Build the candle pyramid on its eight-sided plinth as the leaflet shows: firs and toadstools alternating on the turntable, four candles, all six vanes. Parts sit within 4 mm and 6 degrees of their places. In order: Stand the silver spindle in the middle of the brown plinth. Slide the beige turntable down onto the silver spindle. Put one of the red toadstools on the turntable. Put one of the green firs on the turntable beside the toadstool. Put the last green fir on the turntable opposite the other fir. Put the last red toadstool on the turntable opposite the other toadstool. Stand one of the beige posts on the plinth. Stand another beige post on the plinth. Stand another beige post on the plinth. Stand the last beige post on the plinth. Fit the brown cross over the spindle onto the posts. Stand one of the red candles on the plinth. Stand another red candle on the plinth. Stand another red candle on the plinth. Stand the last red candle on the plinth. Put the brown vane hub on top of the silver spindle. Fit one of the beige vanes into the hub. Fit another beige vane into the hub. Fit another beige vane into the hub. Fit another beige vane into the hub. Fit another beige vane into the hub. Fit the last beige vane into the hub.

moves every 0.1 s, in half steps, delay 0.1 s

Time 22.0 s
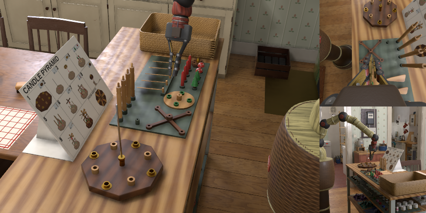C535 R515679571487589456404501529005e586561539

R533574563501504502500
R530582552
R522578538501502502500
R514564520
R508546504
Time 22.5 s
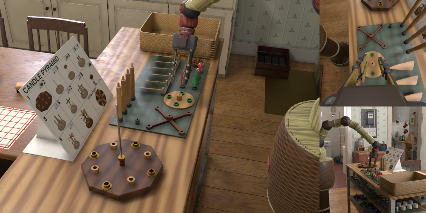C535 R522697586485588455405501532036e586574551

R503526500
R503512498
R502502499
hold
hold
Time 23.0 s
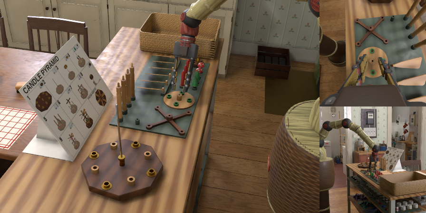C535 R523705587485588456405500532036e585578554

hold
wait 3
R502508496
R503518493
R503528493
R502530496
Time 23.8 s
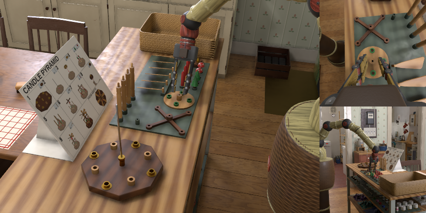C535 R523708587485588456405500532036e584580554

R504524495
R502510496
hold
hold
R502498496500500500464
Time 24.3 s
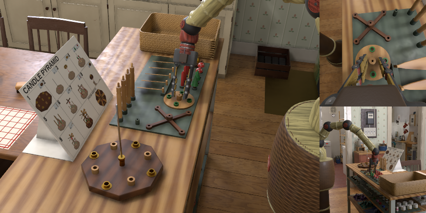C535 R523713587485588456405500532036e583583555

R502498499
hold
hold
hold
hold
hold
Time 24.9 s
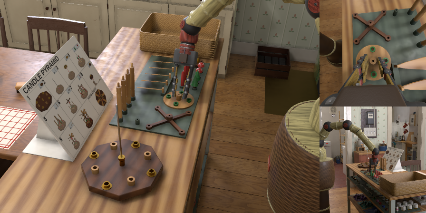C535 R523713587485588456405500532028e583583555

hold
hold
hold
R502496496
hold
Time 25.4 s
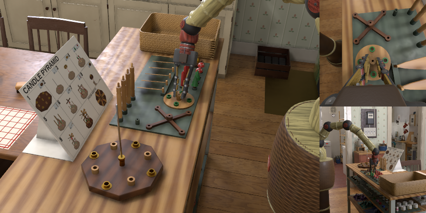C535 R523713587485588456405500532021e583583555

hold
hold
R500486497
R500472497
R496448488
R491428477
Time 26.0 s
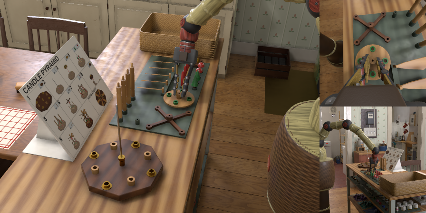C535 R523710587485588456405500532020e584581555

R479414456
R468408434
R460408420
R455412414497502500500
R454416408497502500500
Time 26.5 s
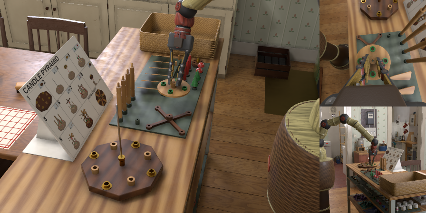C535 R515688571485589456405500532020e585566542

R452420406
R451422405
R451422405
R450424403498502501500
R449428401
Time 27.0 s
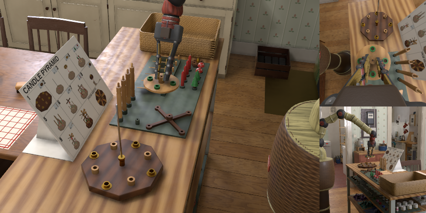C535 R503669549485589456406501533020e586553525

R449432398
R448436397
R447440398
R445444396498502501500
R444448395
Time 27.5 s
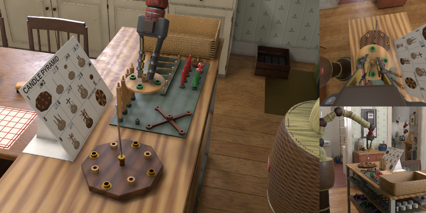C535 R488651519485589456406500534020e586546510

R445452392
R445456392
R444462390498502501500
R442468392
R446478394498502501500
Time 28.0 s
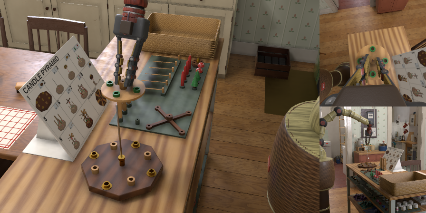C535 R473640489484589457406501535020e582544499

R454494408
R463510428
R477524457
R489526481
R499520496
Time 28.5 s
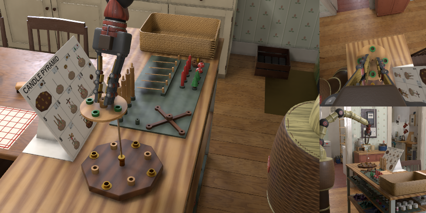C535 R462642469484589456407501536020e574548491

R504508502
hold
R504498502
hold
hold
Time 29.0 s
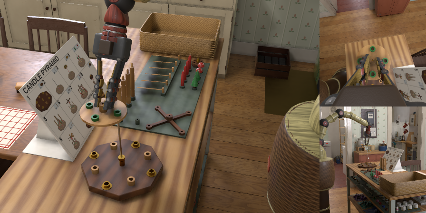C535 R462645468483588456407500536020e573549491

hold
hold
R505496504
R505496507
R505496507
hold
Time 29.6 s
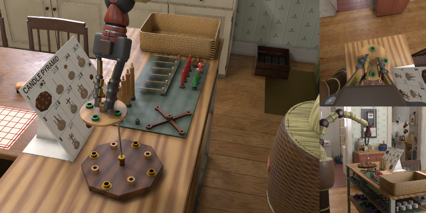C535 R462645469483588456407500536020e573549491

hold
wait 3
R508496511
R515496524502500499500
R525494541500500497500
R530494552502500496500
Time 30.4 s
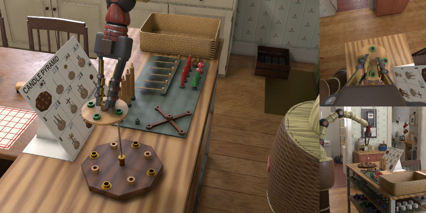C535 R463645471484589456407501536020e574548492

R531496554
R525500546500500497500
R517504527
R508508511502500499500
R504508502
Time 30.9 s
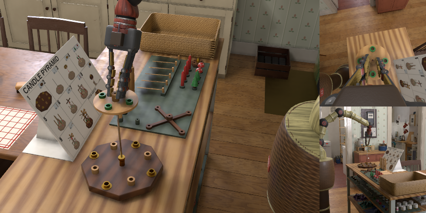C535 R469645483486589457407503536020e577547496

R503506500
R504504502
R505506504
R505508504
R504508502
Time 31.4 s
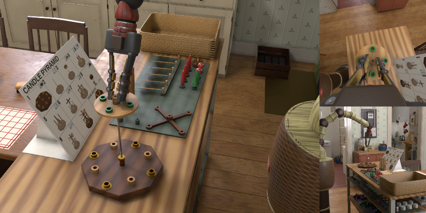C535 R469648483486590458407503536020e576547496

R503504500
hold
hold
hold
R504504502
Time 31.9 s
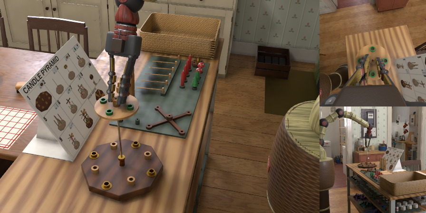C535 R469650483486590458407503536020e576548496

R504518502
R504538502
R506554501
R507570503500500503500
R508578501
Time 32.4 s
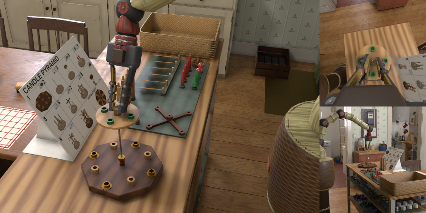C535 R470658483486589458407503536020e573551496

R507580503
R507580503500500503500
R507582503
R507580503
R507574503
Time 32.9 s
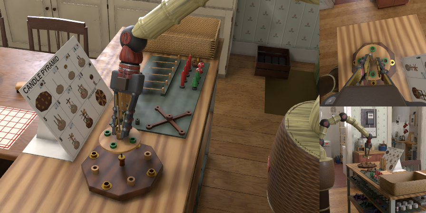C535 R471683483485589457407501536020e567559498

R507566503500502503500
R506550501
R506534501
R504518502
R503514500500500500516
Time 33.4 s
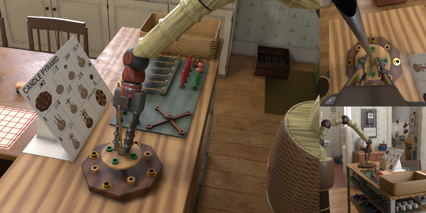C535 R471698484483589457407500536020e562567499

R503506500
hold
hold
hold
hold
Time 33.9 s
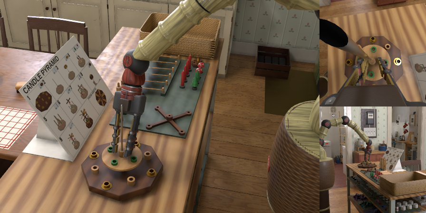C535 R471700483484589457407500536036e561569499

hold
hold
R504488502
R506476508
R510462525
R518458539
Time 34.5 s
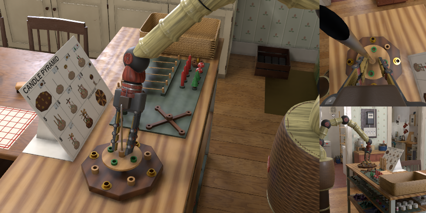C535 R472697484484589457407500536036e562567499

R518464539
R514472530
R511470522
R512458523500500500507
R525454546502504499500
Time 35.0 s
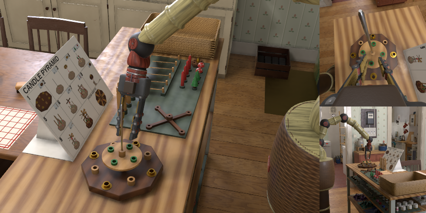C535 R475688493483589457407500536036e567562503

R541458574503506498500
R554472596504508499500
R561488609504508499500
R563500615505510497500
R561504616505510497500
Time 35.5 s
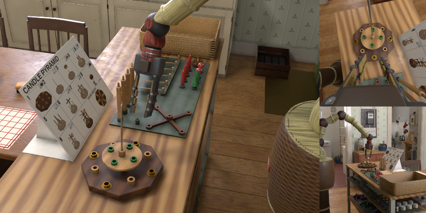C535 R487681516481590461409499542044e577555509

R563508615505510497500
R564508614505510497500
R564506614505510497500
R564506614505510497500
R563506615505510497500
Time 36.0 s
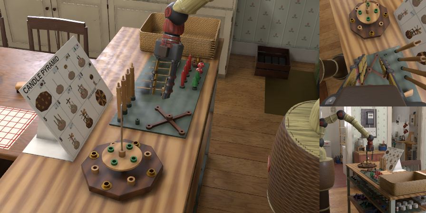C535 R503684547480592466414500551043e584555522

R563508615507510495500
R562508613507510495500
R562506613506508498500
R562504613506510498500
R563506612507510495500
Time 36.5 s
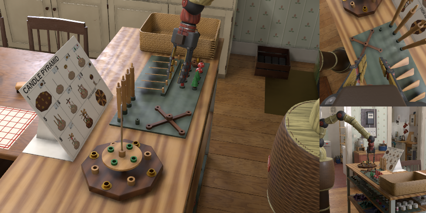C535 R517686575479593470418500558043e591558535

R563506612507510495500
R562508613505510497500
R562508613505510497500
R563508612505510497500
R561512609507510495500
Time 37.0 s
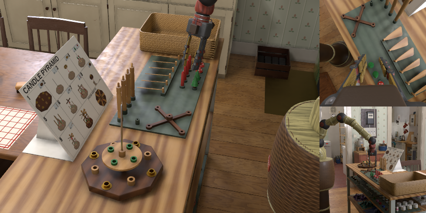C535 R535688609480595476425500566043e596564550

R559522606507510495500
R549534588505508497500
R538542566503506498500
R522540541504504499500
R510534517
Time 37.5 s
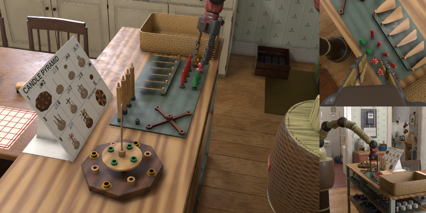C535 R548697633481596480429501571043e601575564

R504520502
R503510498
R502500499
hold
hold
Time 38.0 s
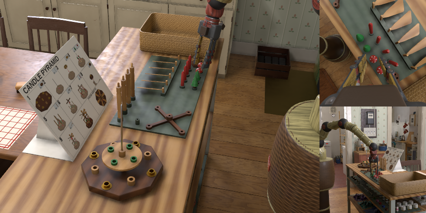C535 R549701635481596481430500571044e601579567

hold
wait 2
R501496494
R499496491
hold
hold
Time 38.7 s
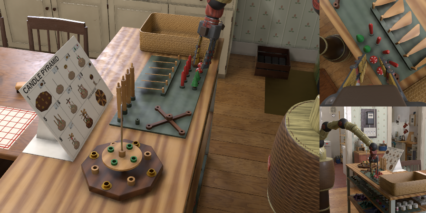C535 R549702634481596481430500571043e601579566

hold
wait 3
R502502499
R502512499
R500524500
R500532500
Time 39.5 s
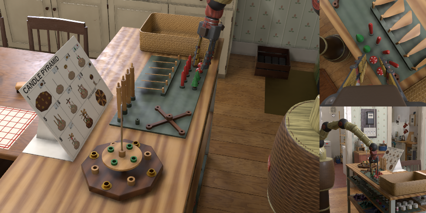C535 R548703634481596481430500571043e600580567

R502532499498502501500
R502524499
R502512499500500500500
R502504496
R500498497
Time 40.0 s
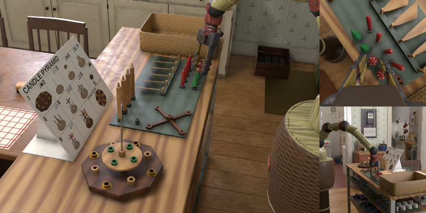C535 R548711635480596480430500572044e599585569

hold
R502496499500500500460
R502496499500500500460
R502496496500500500460
R502496496
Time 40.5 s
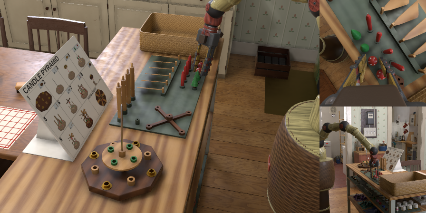C535 R548711635481596480430501572043e599586570

hold
R502496499501500502460
R500496497501500502464
hold
hold
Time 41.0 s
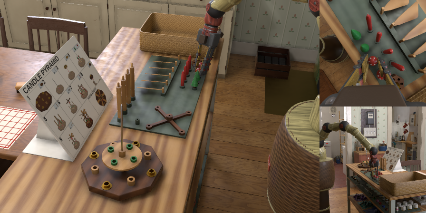C535 R548711635480596481430500572030e599585569

hold
hold
hold
R502486499
R503472498
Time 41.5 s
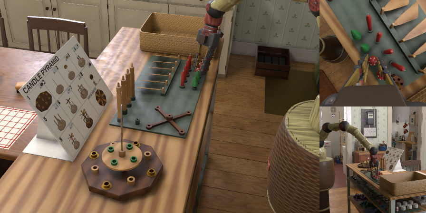C535 R548711635480596481430500572029e599585569

R501448494
R496430488500496500500
R483416470499490498500
R472416451499484498500
R458430427499476498500
